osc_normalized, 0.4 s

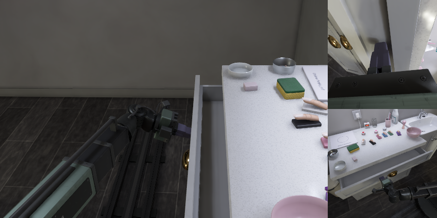R 582 -350 779, 0 -94 -34, 0 -34 94, 0. Camera -418 -413 1492, 84 12 -52, 10 -99 -5

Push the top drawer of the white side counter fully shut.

[-0.004, -0.524, -0.001, 0.000, 0.000, 0.001, 0.99]
